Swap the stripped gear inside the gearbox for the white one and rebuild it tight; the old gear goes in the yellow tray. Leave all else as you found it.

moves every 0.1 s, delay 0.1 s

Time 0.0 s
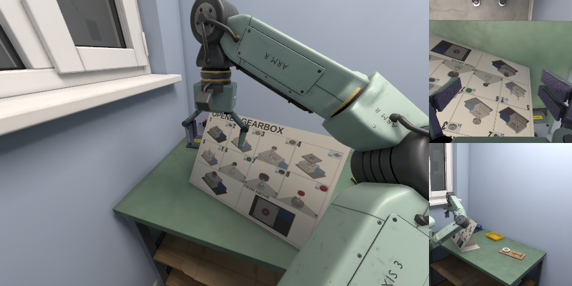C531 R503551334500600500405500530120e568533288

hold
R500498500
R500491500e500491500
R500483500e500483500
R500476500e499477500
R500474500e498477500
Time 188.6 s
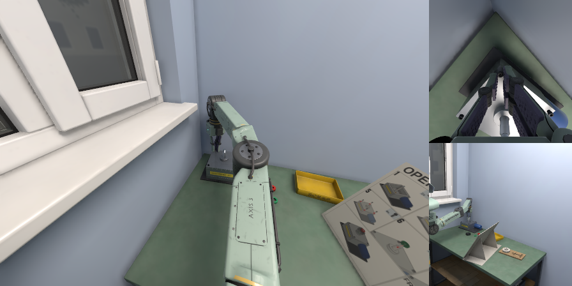C531 R503610418497600501589502546009e527565331

hold
R502500501500478500500
R502500502501456499500
R502500502502446499500
R502500502502446499500
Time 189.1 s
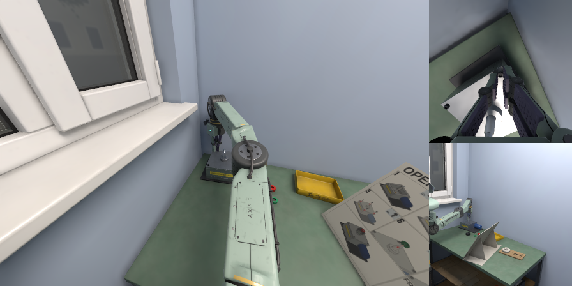C531 R504610418497600501572501569008e526565331

R501500503501446499500
R501500503501445499500
R500500503501446499500
R499500502501445499500
R499500502501445499500
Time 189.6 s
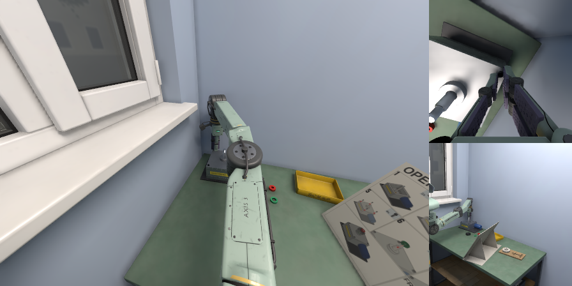C531 R504609420497600501474498597008e523566331

R499500501501445499500
R498500501501446499500
R498500500501447499500
R498500500501445499500
R498500499501449499508
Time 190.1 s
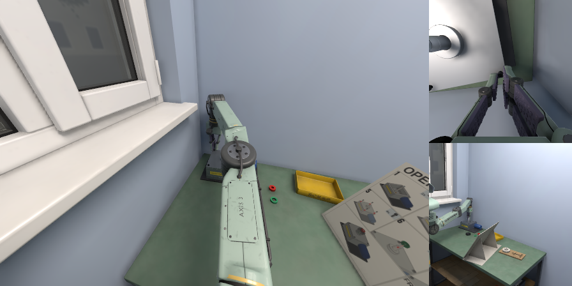C531 R503609421498600502409497541008e519566332

R499500499500466499500
R500501499500486500500
hold
R500500500
hold
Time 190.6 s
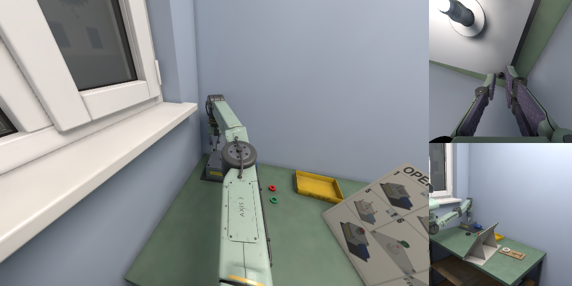C531 R503610421498600502400498492016e519566332

hold
hold
hold
R501500500499521500500
R502500500499543500500
R503500499499553500500
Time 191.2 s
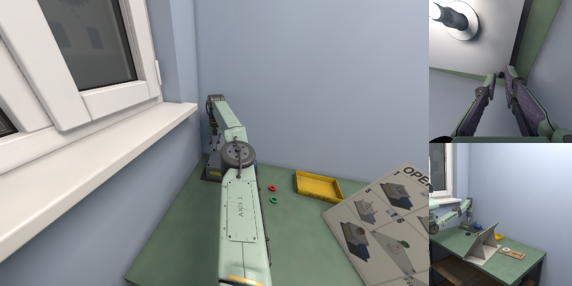C531 R503609421498600501400498503016e518566332

R503500498499555501500
R503500498499554501500
R502500498499554501500
R501500498499554501500
R501500497499554501500
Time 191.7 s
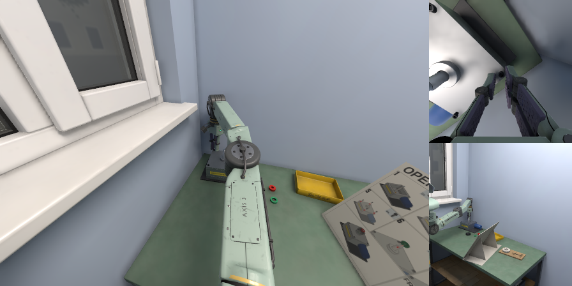C531 R504609420498600501454498589016e521566332

R501500497499554501500
R500500497499555501500
R499500497499554501500
R499500497498554501500
R498500497498554502500
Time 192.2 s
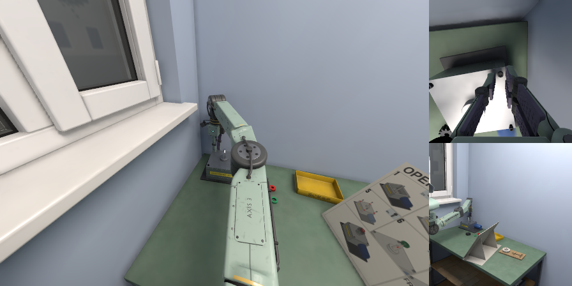C531 R504609418498600502548500588016e525565331

R497500498499550501491
R499500499500534500500
R500500500500514500500
hold
hold
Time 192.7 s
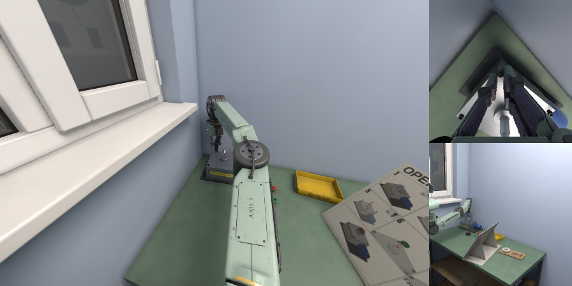C531 R503609418497600501589502546010e527565331

R500500500500500500500
hold
hold
R502500501500478500500
R503500502501457500500
R502500502502447499500
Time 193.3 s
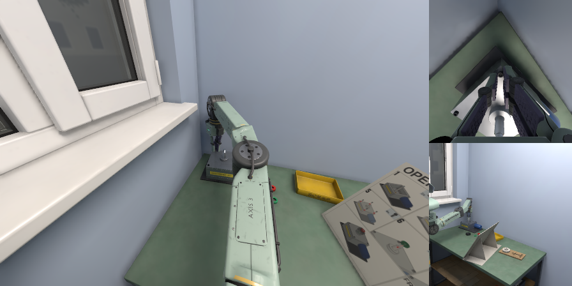C531 R504609418497600501578502563009e526565331

R502500502502447499500
R501500503501445499500
R501500503501446499500
R500500503501446499500
R499500503502446499500
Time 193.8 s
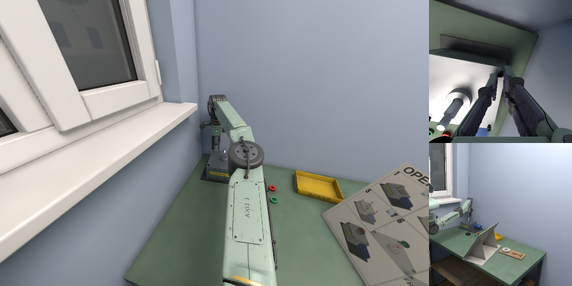C531 R504609419497600501503499600009e524566331

R499500502502446499500
R499500502501445499500
R498500501501445499500
R497500501501445499500
R498500500501445499500
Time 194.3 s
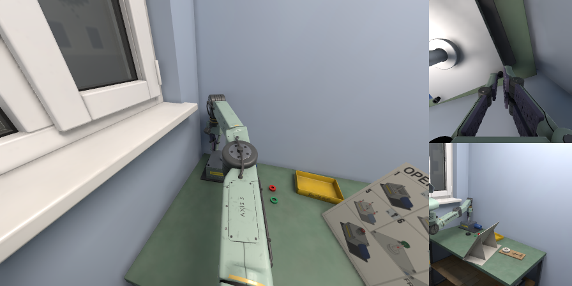C531 R504609421498600502414497550009e520566332

R498500500501449499507
R499500499501467499500
R500500499500485499500
hold
hold
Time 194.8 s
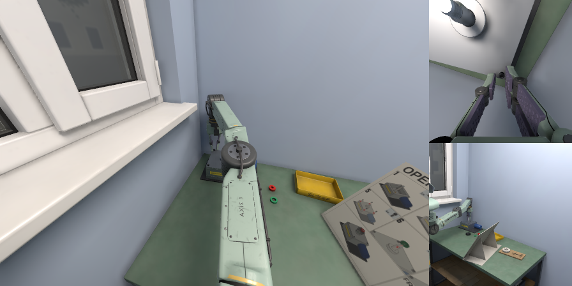C531 R503609421498600502400498492016e519566332

hold
hold
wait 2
R500493500
R502486499500502500510
R504483497500512500500
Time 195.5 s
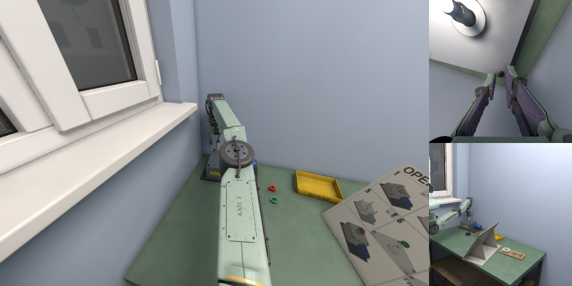C531 R503607421498600502400498492016e517566332

R508485495500524500500
R510486493499537501500
R510485491499548501500
R508484489498554501500
R507484488498556501500
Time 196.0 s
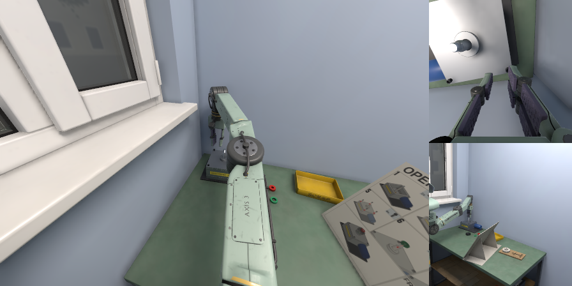C531 R506600418498600502409498541026e522561331

R507485487499555501500
R506486485499556500500
R505486484498556500500e520487489
R502488483498556501500e518487489
R501489482499556501500
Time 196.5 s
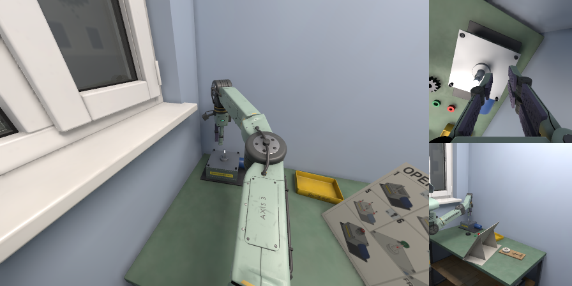C531 R510592410499600501495499600026e533556326

R500491481499556501500
R498492481499555501500
R496495480499556501500
R495498481499555501500
R493500480498556501500
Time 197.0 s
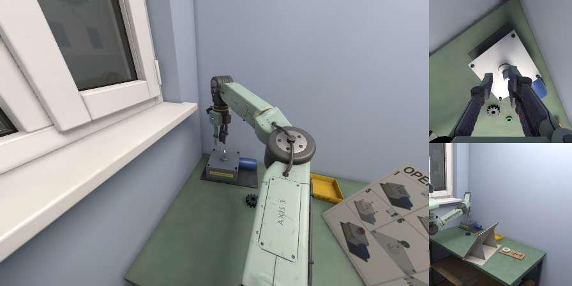C531 R509588400499600502581500559026e544550319

R491504482498556500500
R490507483499556500500e510495492
R489510486499555500500e509501495
R489512488499555501500e508506498
R488514491499556501500e506507500
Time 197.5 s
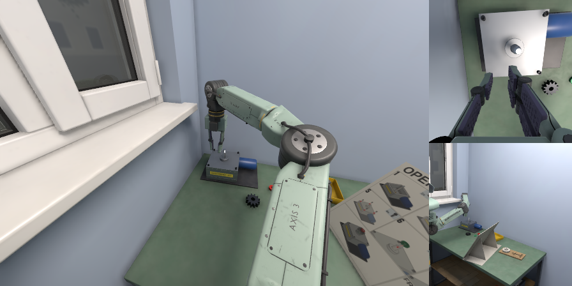C531 R504591392499600501596501473026e550546315

R488516493499556500500e503506501
R489516494499555500500e502508503
R489517496500555500500e501507503
R490517498500552500500
R490517499500548500500e497504504
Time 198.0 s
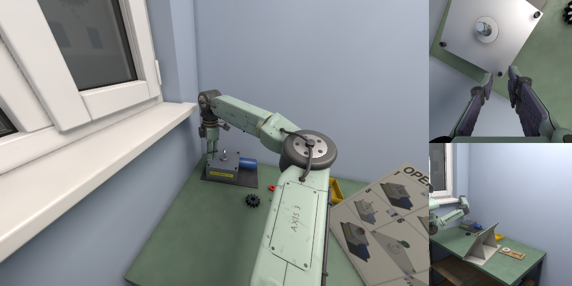C531 R498600388500600501519501402026e551550315

R491515500500538500500e499511506
R493515500500529500500
R496509500500516500500
R498503500
hold
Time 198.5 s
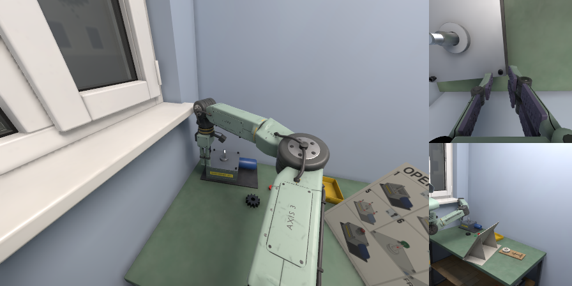C531 R494606388500600501468501405026e550553317

hold
R500504501499500500492
R500508501
R500510501
R499508500
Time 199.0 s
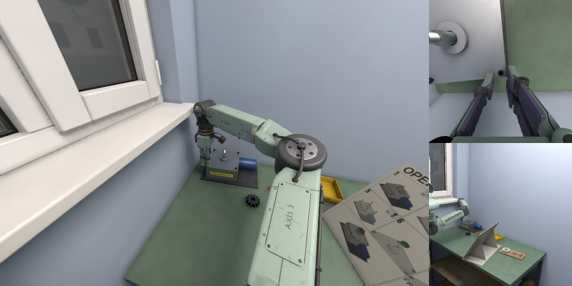C531 R494609388500600500468500405018e550553318

R500505500500500501500
R500502500
hold
R500500500500500500482
hold
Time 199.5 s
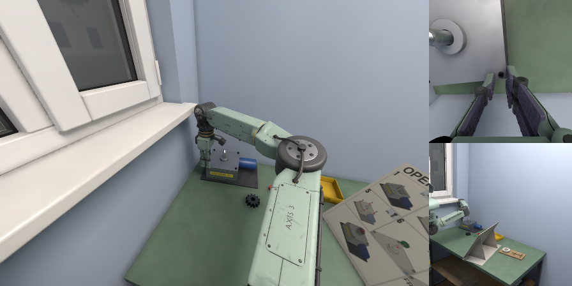C531 R494610388499600500468500405018e551555318

hold
hold
hold
hold
hold
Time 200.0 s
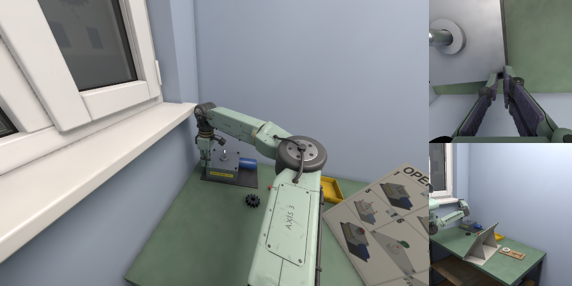C531 R494610388500600500468499405009e551555318

hold
hold
hold
R500500499500475500500
R500500498500451500500
R501500497500439500500
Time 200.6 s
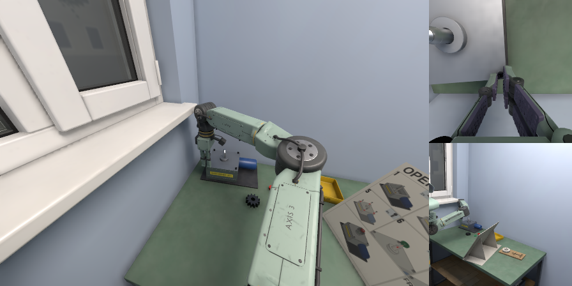C531 R494610388500600499479499402009e551555318

R501500497500439500500
R502500498500437500500
R503500498500438500500
R503500499500439500500
R503500499500439500500
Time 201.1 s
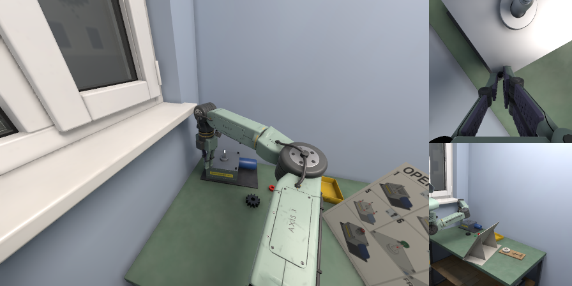C531 R494610386500600499579499438009e553560319

R504500500500438500500
R504500501500438500500
R504500502500438500500e502512502
R503500502500438500500
R503500503500437500500
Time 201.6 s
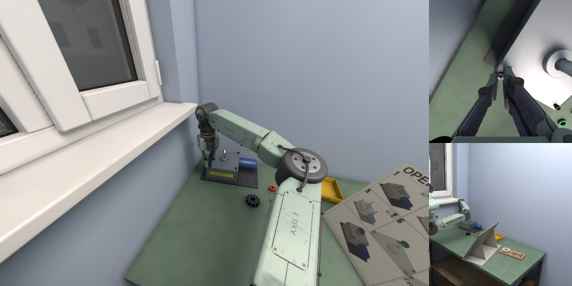C531 R496610386501600500590500543009e554564319

R502500504500437500500
R501500504500438500500
R501500504500437500500e499495499
R500500504500438501500e499494499
R499500504500439500500
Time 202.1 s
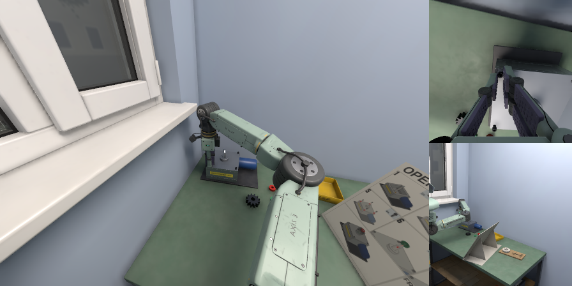C531 R497610387500600500500500600009e554566320

R498500504500438500500
R498500503500439500500
R497500502500437500500
R497500502500437500500e498496500
R497500501500439500500
